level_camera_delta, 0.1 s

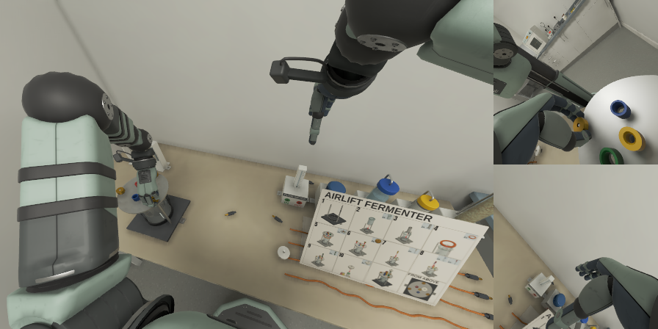R 134 204 301, 0 100 0, 27 0 96, 81, tips 13 -10 103, 18 89 104, 3 90 105, -11 90 102. L -317 520 323, -1 100 0, -24 0 97, 21, tips 12 -22 104, 20 -55 106, 5 -56 105, -8 -34 52. Base. Camera 717, 0 73 68, 100 0 0

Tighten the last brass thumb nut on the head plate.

R500500499 L501499500500537499497t500498500i500502500m500502500r500500501 B500500500
